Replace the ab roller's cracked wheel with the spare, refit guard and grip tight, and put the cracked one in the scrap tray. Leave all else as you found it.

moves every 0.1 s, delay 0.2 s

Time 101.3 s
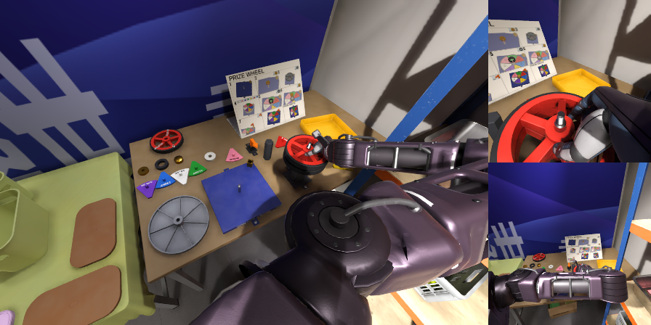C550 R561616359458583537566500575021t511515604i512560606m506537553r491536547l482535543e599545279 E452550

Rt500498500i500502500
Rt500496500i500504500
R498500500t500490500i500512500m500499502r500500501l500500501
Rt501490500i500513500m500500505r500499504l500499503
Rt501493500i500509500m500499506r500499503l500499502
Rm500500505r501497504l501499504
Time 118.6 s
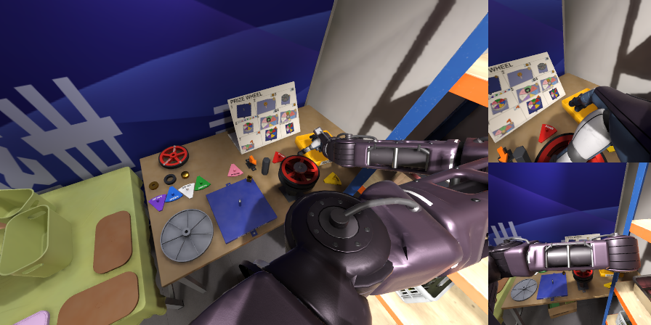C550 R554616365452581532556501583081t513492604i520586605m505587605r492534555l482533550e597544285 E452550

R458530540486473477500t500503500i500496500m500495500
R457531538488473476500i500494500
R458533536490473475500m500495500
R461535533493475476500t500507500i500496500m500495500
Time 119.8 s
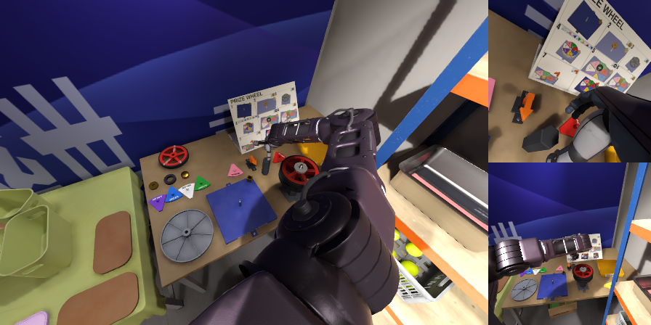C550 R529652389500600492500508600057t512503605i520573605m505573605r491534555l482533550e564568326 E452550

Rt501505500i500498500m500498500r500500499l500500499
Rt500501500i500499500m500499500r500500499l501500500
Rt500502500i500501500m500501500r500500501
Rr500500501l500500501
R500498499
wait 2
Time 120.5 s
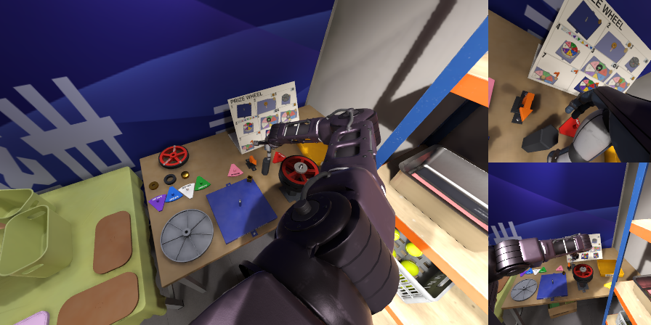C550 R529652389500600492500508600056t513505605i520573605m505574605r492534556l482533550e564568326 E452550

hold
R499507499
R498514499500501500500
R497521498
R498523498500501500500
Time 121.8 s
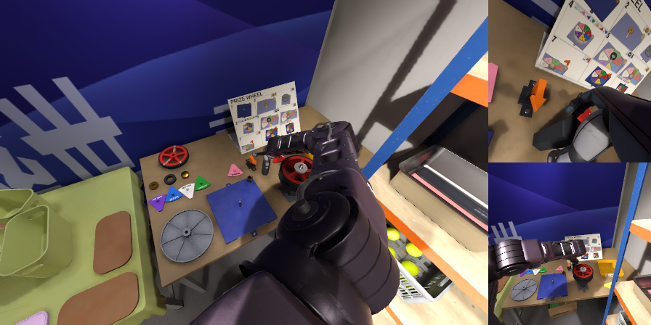C550 R529667389500600491501509600056t513505605i520573605m505574605r492534556l482533550e557577327 E452550

hold
Rt500505500i500495500m500495500
Rt500504500i500495500m500495500
Rt500504500i500495500m500495500
Rt500504500i500495500m500495500
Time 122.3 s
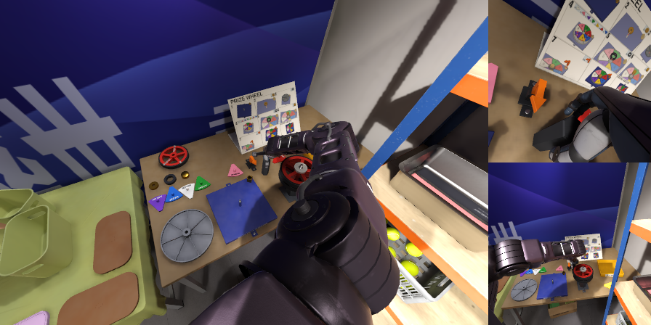C550 R529667389500600491501509600043t513511605i520566605m505567605r492534556l482533550e557577327 E452550

Rt500504500i500495500m500495500
Rt500504500i500495500m500495500
Rt500504500i500495500m500495500
Rt500504500i500495500m500495500
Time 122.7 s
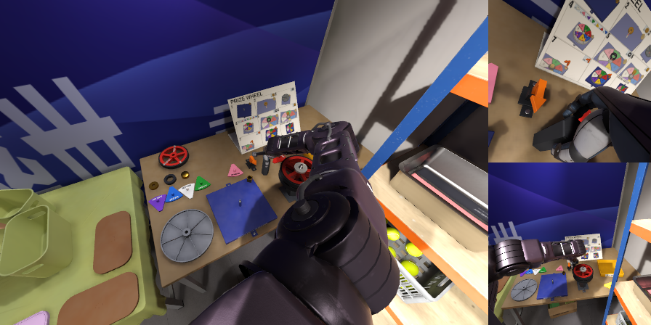C550 R529667389500600491501509600033t513515605i520561605m505561605r492534556l482533550e557577327 E452550

Rt499500500i500495500m500495500
Rt500504499i500498499m500498499
Rt501512498i499496499m500496498r500500498l501500498
Rt502520495i499494498m500494497
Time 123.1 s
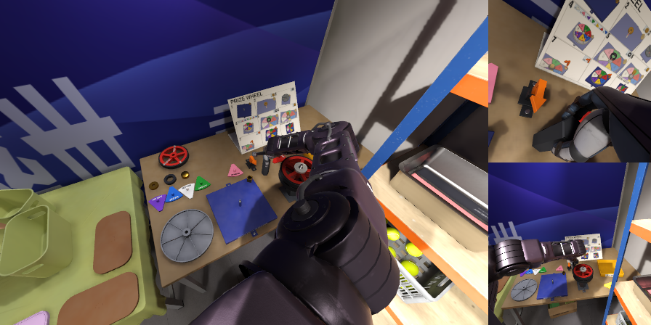C550 R529667389500600491501509600030t512515605i520557605m505558606r492534556l482533550e557577327 E452550

Rt502519495i499493498m500493497r500500497
Rt501519495i499491498m499491497l501500498
Ri499490498r500500498
Rt501517496r500500498l500500498
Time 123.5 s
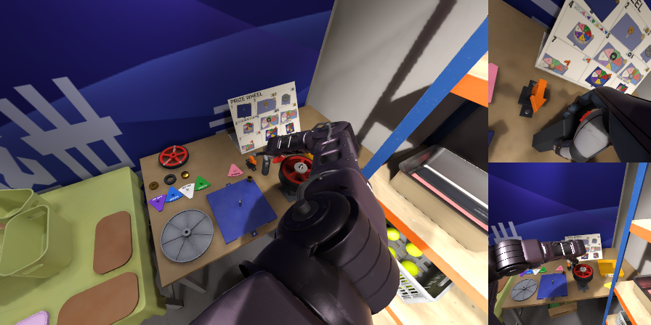C550 R529667389500600491501509600027t513519604i520558605m505558605r492534553l483533548e557577327 E452550

Rr500500498l500500498
R500498499
R500491499r500500498l500500498
R500481499
R499470499
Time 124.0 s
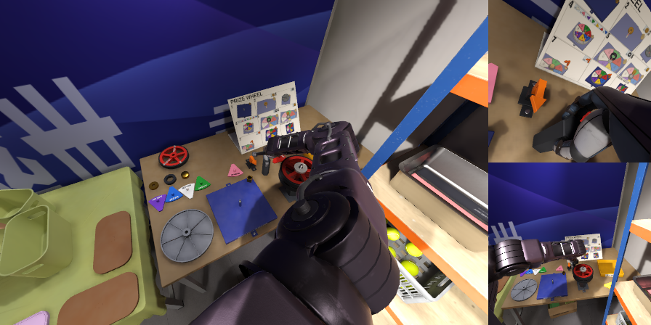C550 R529667389500600491501509600027t513518604i520558605m505558605r492534551l482533546e557576327 E452550

R499463498t502518495m500491497r500501498l500501499
R499459499
R500459499
R500459499
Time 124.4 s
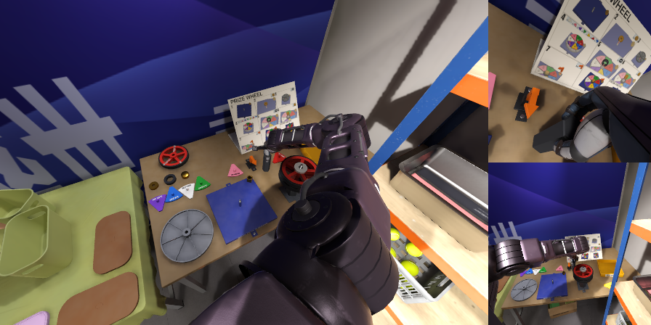C550 R529653389500600492501508600027t513518604i520558605m505558605r492534548l482534544e563568326 E452550

R499459499
R499457499t501518496r500501499l500501499
R501455497
R505451494500501500500
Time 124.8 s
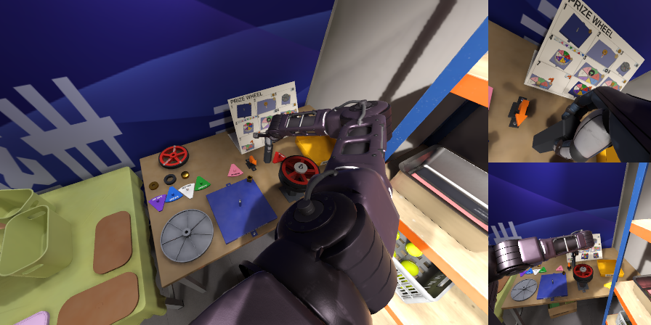C550 R529639389500600492501508600027t513518604i520558606m505558605r492534548l482534544e569559324 E452550

R510450489500502500500
R520457479500503500500
R531465470499504500500
R538475462499506500500e529467465
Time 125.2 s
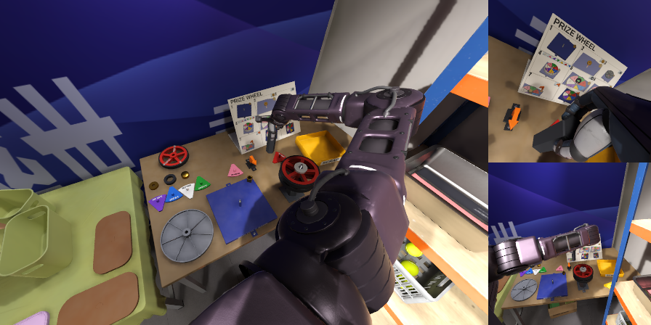C550 R533618385500600492504508600027t513518605i520558605m505558605r492535547l482535543e577549318 E452550

R541483459499507500500
R542492458500507500500
R541499460500506500500
R531506469499504500500
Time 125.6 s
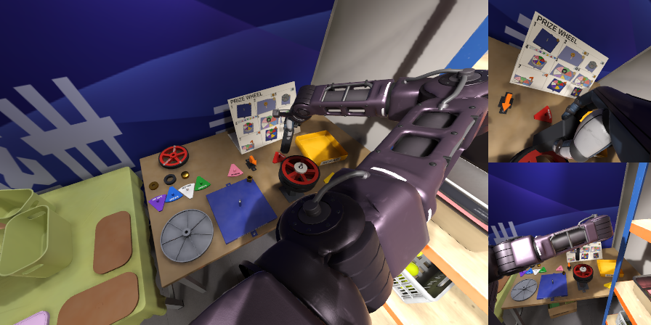C550 R547610372499600492511508599027t513518605i520558605m505558605r492535547l482535543e587536303 E452550

R519510481499503500500
R508509492
hold
hold
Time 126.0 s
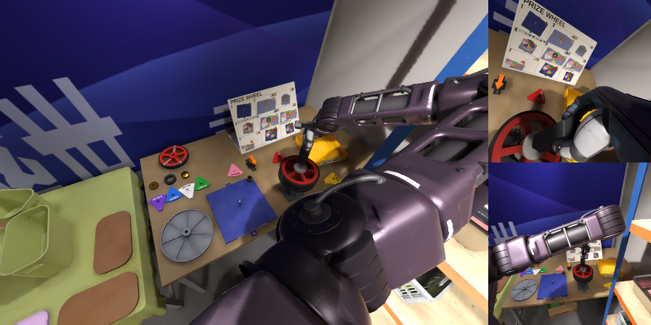C550 R558613361498600492517508598027t513518605i520558605m505558605r492535547l482535543e590531296 E452550

R498499499
hold
R498501499
R498503499501500501500
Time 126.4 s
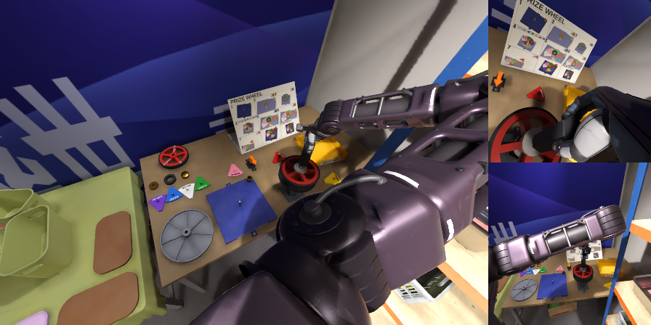C550 R559613360498600492517509598027t513518605i520558605m505558605r492535547l482535543e590531295 E452550

R497506499502500501500
R498509499
R498511499
R499510500
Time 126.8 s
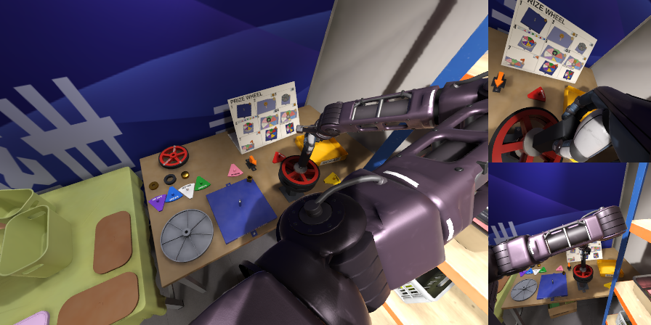C550 R558615360497600493517507598027t513518605i520558605m505558605r492535547l482535543e591533296 E452550

R499509500
hold
Rm500493498r499501500
hold
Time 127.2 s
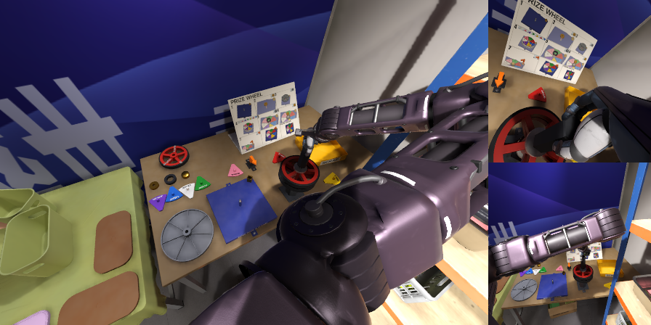C550 R558617361497600494517506598027t513517604i520557605m505557604r492535547l482535543e591534298 E452550

R499508500
R499508499499501500500
R500508499498508499500
R501508500497516498500
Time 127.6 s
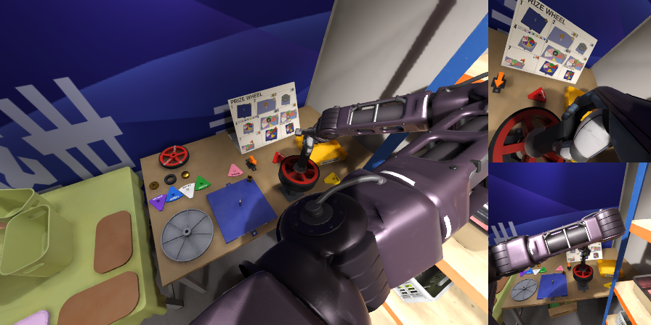C550 R558617361497600494517506598027t513517604i520557605m505557604r491536547l482535543e591534298 E452550

R500507500497528499500
R500507500498537500500
R500507500499541500500
R500507499499542499500
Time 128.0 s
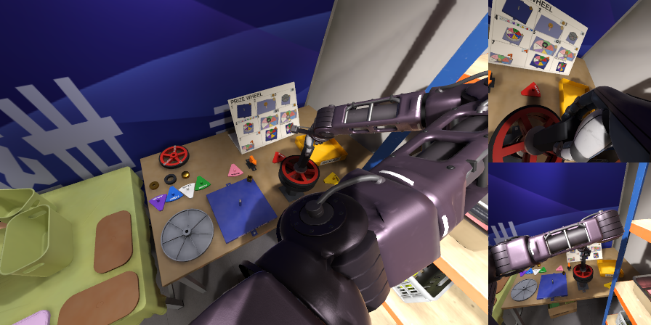C550 R559617361496600493543509590027t511517604i520556605m505557604r491536547l482535543e589537301 E452550

R499507499499543499500e484509525
R499507499499542499500e481504526
R499504499500535499500m499491497e484500520
R498499497500524500500e487497514
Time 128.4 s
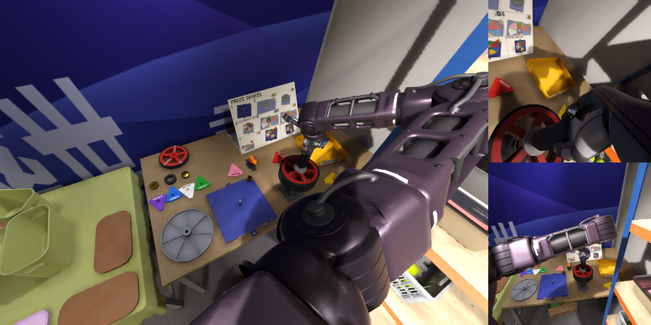C550 R559619361492600495585509551027t512517605i520557605m506557605r491536547l482535543e584540310 E452550

R498499496500513500500
R499500498
hold
hold
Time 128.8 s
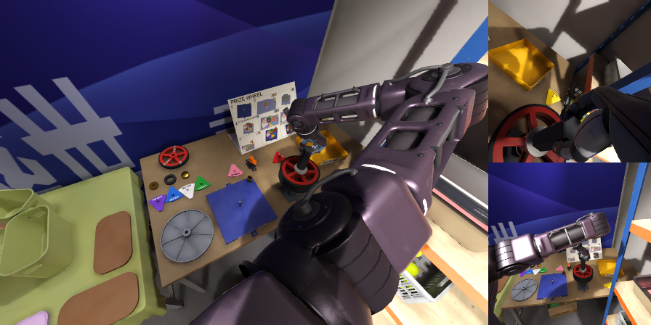C550 R559619360491600498597509524027t512517605i520557605m505557605r491536547l482535543e581540313 E452550

R499499498t500514497i499493498m500493498e498496501
R499498498500499500500t500505499i500498499m500498499e497493501
R499498499500498500500t500499500i500501500m500501500e498493500
R499498499500496500500t500497500i500503500m500503500e498494500
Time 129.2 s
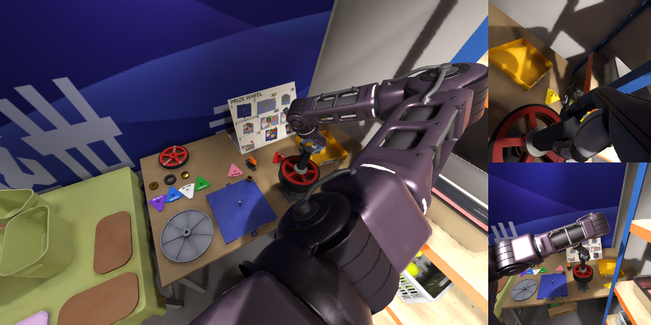C550 R559619360491600498597509524028t512517605i520557605m505557605r491536547l482535543e580538313 E452550

R499498499500492501500t500495500i500505500m500505500e498490499
R499499499500486501500t500490499i500513499m500512500r500500501l500500502
R499500500499475502500t500493500i500510500m500510501r500498505l500499503
R499500501498464503500t500496500m500506500r500499504l501498505
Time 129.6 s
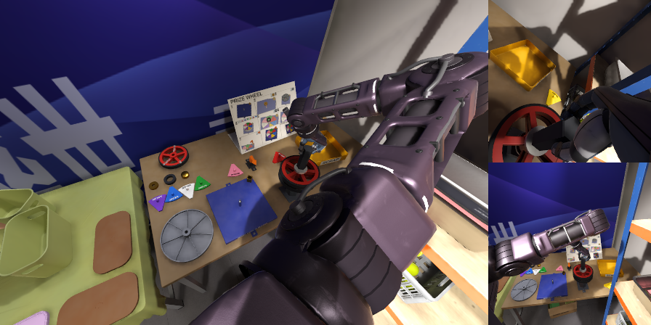C550 R559618360491600497594509532036t512513605i520562605m505562605r491536547l482535543e579534312 E452550

R499500501497453504500l500499503
R498499501496445504500t500501500r501498503l500500502
R497499501496440503500r500498503l500500501
R497499500496442502500r500499503l501500501
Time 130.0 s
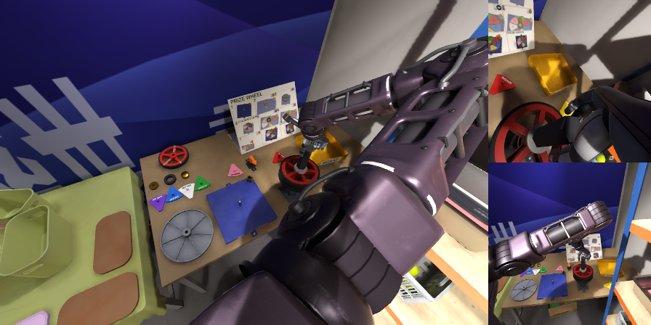C550 R559619360491599488564515576050t512507605i520570605m505570605r491535552l482533547e581527307 E452550

R497500500497453501500r500501502l501499502
R497500501498465501500l500500501
R497499501498472500500l500500501
R498499501498474499500l500500501
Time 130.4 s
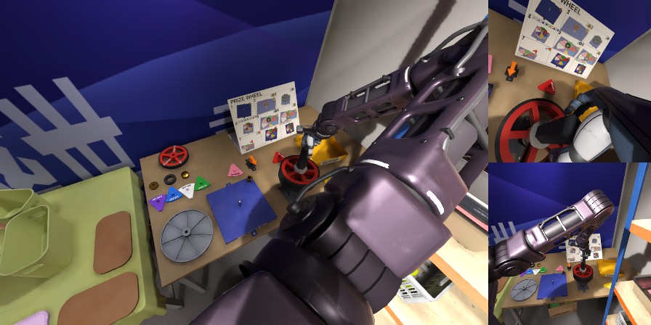C550 R558619360501598480497520598049t512508604i520570605m505570605r492533555l482533549e578520307 E452550

R498499500498470499500
R497501498497463499500
R495501497497456499500
R494500497497450498500
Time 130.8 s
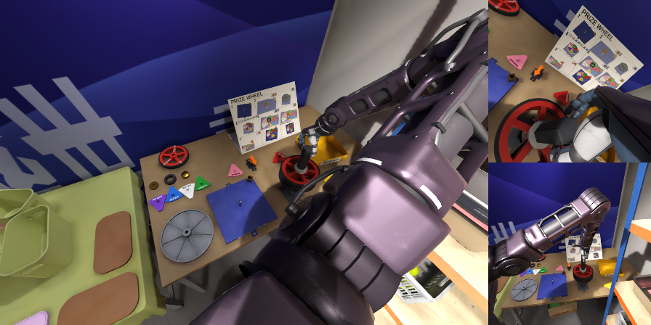C550 R559618361512597479454524585049t512508604i520570605m505570605r492534555l482533550e583526304 E452550

R494500497497444496500
R495500497498440495500
R497500497499439495500
R498500496500440495500
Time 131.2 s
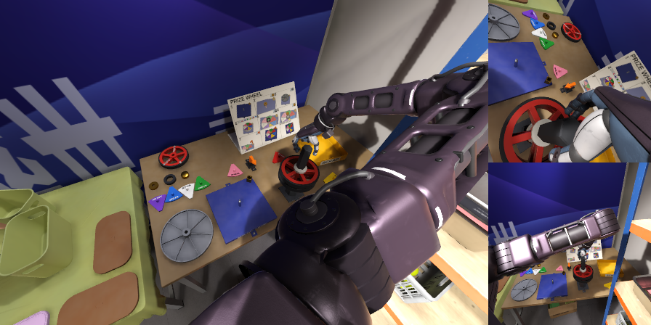C550 R557619360526596488413529541049t512508604i520570605m505570605r492534555l482533550e587538305 E452550

R499500495501440495500
R500500495502440495500
R501500496502440495500t500504500i500496500m500497500
R501500496503446496500t500505500i500495500m500495500
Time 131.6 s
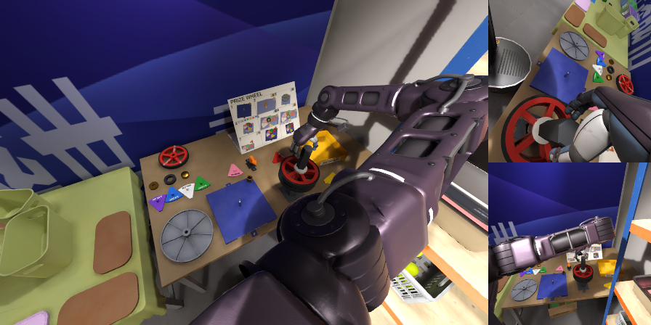C550 R557619359531593518419536455049t512508604i520570605m505570605r492534555l482533550e584543309 E452550

R501500497503453497500i500495500
R501500498503463498500t500499500i500495500m500495500e498494501
R501500498502473499500i500495500m500496500
R500500498501485500500i500495500m500496500
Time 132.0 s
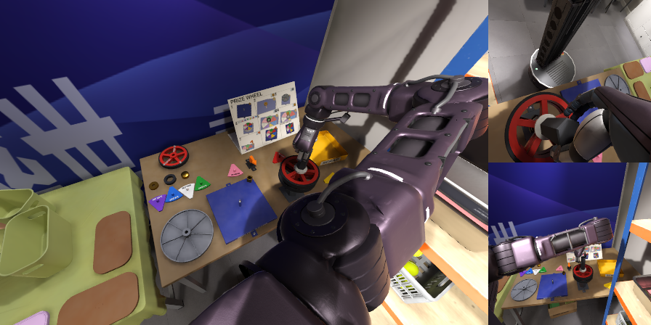C550 R558619359517591537461541418041t512512605i520566605m505565605r492534555l482533550e584542310 E452550

R499499499500496500500i500495500m500496500
R499499500500502500500i500495500m500496500
R499499500500503500500i500495500m500496500
R499500500500507500500i500499500m500496500
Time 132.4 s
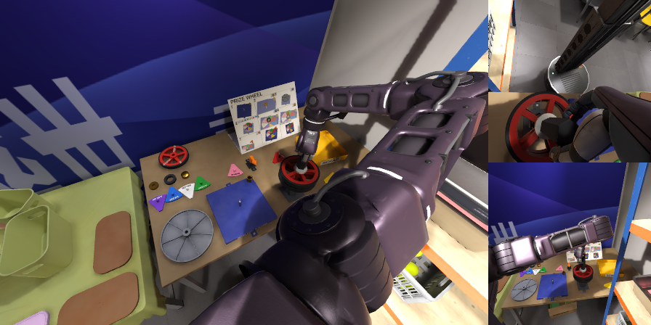C550 R558619359511591541476542413038t512510605i520560605m505560605r492534555l482533550e584541310 E452550

R498500500500512500500t501504500i499498500m500499500
R497500500500523500500t501512499i499495499m500497499r500500499l500500499
R496499501500534499500t502519498i499492498m500494498r500500497l501500498
R496500502500547499500t502520497i499491497m500492497
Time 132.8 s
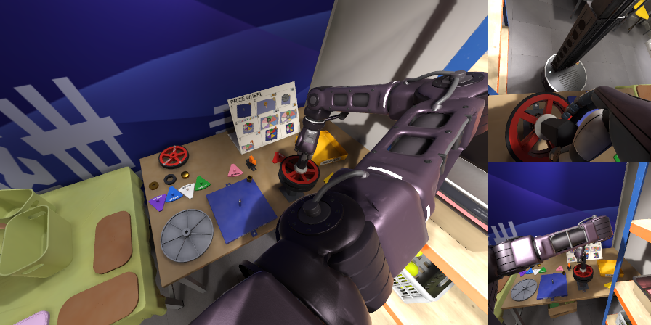C550 R558619359518591538461542418035t512511604i520557606m505559605r492534555l482533550e583541310 E452550

R496500503501557500500t502519497i499488497m499489497l501500498
R497500504501561500500r500500498l501500498
R498500504500563499500m499489496r500500498
R499500505500563499500r500500498l500500498
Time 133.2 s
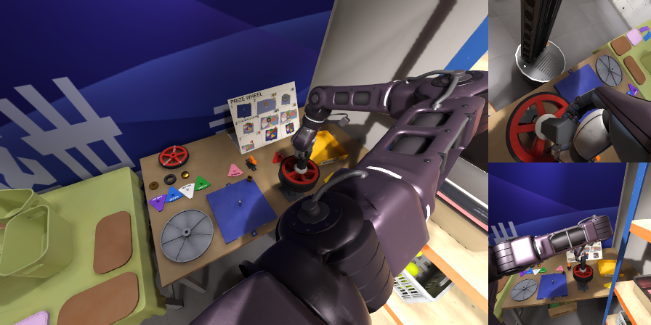C550 R557619359537591520420542457032t512513604i520557605m505559605r492534553l483533548e584540309 E452550

R500500505501563499500
R501500504501563499500i498489497r500500498l500500498
R503500503500563499500
R503500502500564499500
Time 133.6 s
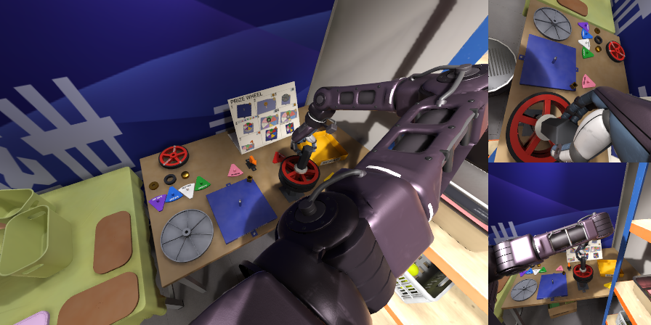C550 R557619360539591485415542533032t512513605i521557606m505559605r492534551l482533546e584537308 E452550

R504500501500563499500r500501498l500501499
R504500500499563499500
R505500499499564499500
R504500497499564499500
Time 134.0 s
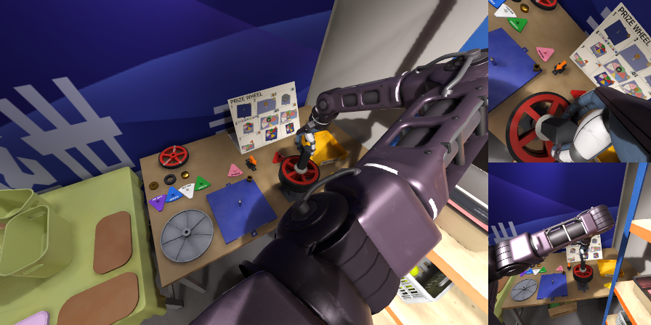C550 R558619361513591460471542586033t512513605i520557606m505559605r492534549l482533544e582530308 E452550

R504500496499564499500
R503500495499564500500r499501499l500501499e495497504
R502500495499563500500
R501500494499564500500
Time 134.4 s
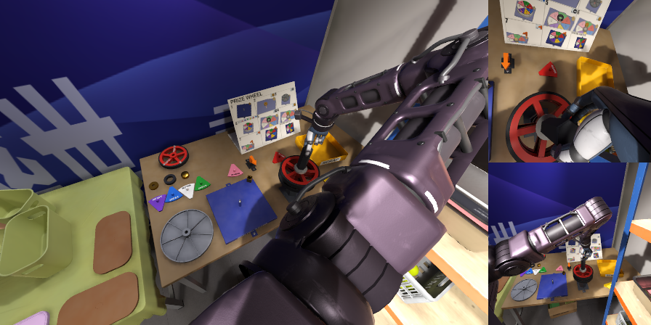C550 R559619361478591465548542577033t512513605i520557606m505559605r492535548l482534544e579526309 E452550

R500500494499564500500
R499500494499564500500
R498500494500563501500
R497500495500557501500
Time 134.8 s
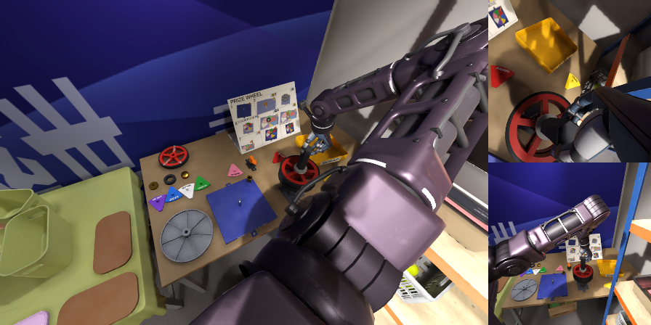C550 R560619360458591499591542502032t512513605i520557606m505559605r491535547l482535543e577526311 E452550

R496500496500549501500
R496500497500537500500
R497500498500527501500
R498500499500515501500
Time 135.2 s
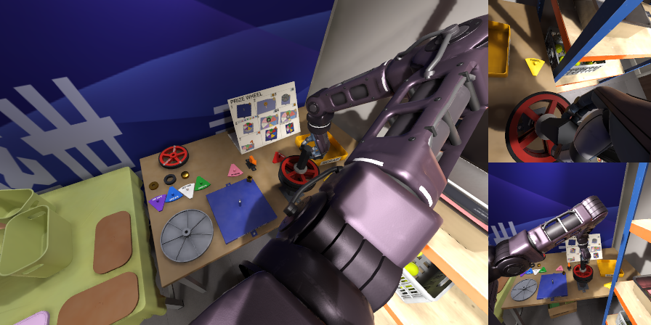C550 R559619359466591525574542447032t512513605i520557606m505559605r491535547l482535543e575527313 E452550

hold
hold
Rt502516497i499491497m500491497r500501500
R498500500501498501500t501507499i500496499m500496499
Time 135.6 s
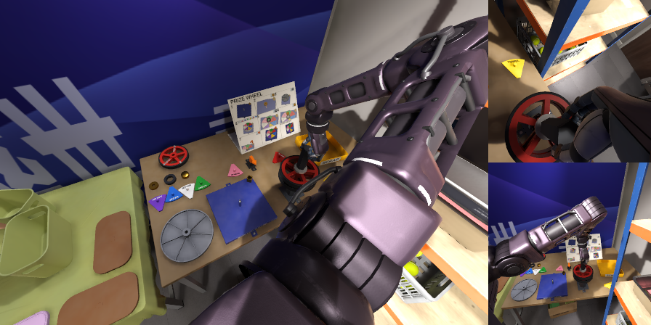C550 R559619359471591530563542434032t512513605i520557606m505559605r491535547l482535543e575527313 E452550

Rt500499500i500501500m500501500r500499500
R498500500501497500500t500497500i500503500m500503500r500499500
R499500500500492500500t499495500i500504500m500505500
R499500501500486500500t500492500i499514500m500511500r500500502l500500502
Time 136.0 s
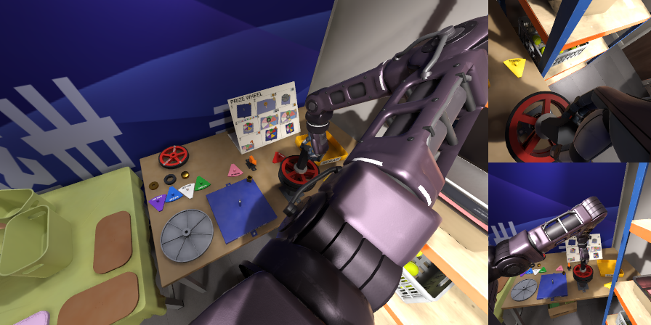C550 R559619359470591530564542436036t513511604i520559606m505560605r491535547l482535543e575527313 E452550

R500499502500475500500t500495500i499514499r500499503l500499503
R501499502500464500500t500501500i500508499m500506500r500499506l500498505
R501499502500453500500i500501500
R500500503500446500500t500503500i500498500l500500502
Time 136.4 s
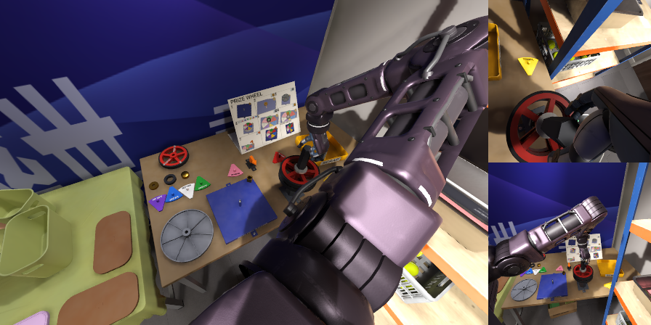C550 R559619359462591518582542460054t512505604i519572605m505570605r492534551l482534546e576526312 E452550

R499500504500443500500r500500502l501500501
R498500504500442500500i500499500r500500502l501500501
R497499504500442501500
R496499503500442500500l500500501
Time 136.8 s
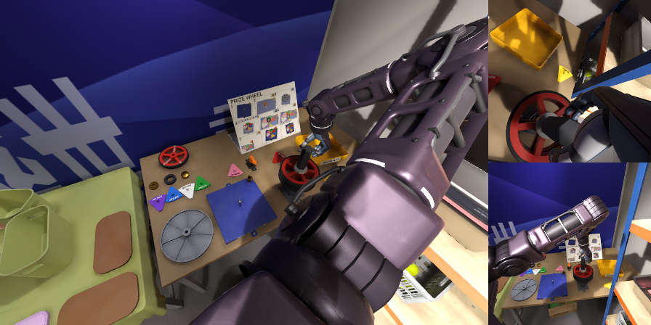C550 R559619360460591486586542528050t512508604i520570605m505570605r492534554l482533548e577526311 E452550

R496499502500442500500l500500501
R495500501500443500500
R494500501500443501500
R494500501500442500500
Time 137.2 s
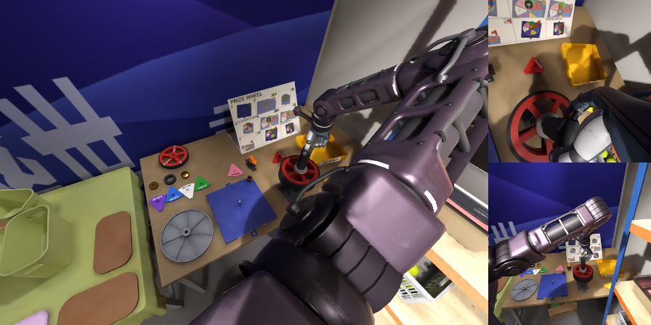C550 R559619361482590461539543581050t512508604i520570605m505570605r492534555l482533550e580528309 E452550

R495499499500442500500
R495499498501442500500
R495500497500442500500
R495500497500442500500
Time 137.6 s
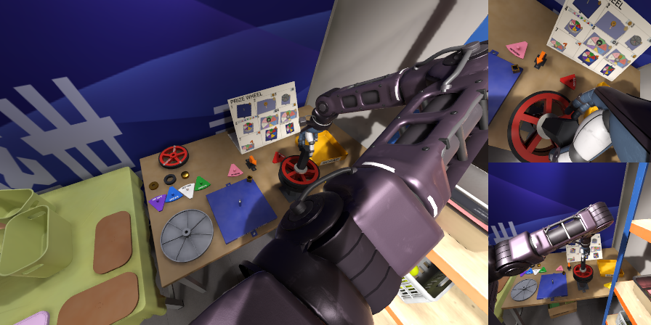C550 R558619361515590460469543585050t512508604i520570605m505570605r492534555l482533550e582532308 E452550

R496499497500442500500
R496500495500441500500
R497500495500442500500
R498500495500442500500
